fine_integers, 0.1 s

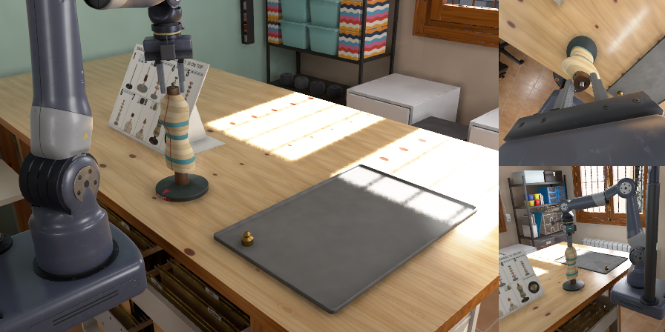R 423 175 282, 0 0 -100, 81 -58 0, 34. Base. Camera -228 -888 647, 58 69 -43, 76 -65 -3
42301,17466,28154,27944,14327,43,3423,0,0,0

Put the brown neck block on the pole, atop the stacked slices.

42306,17477,28185,27944,14333,54,4332,6,-8,-5
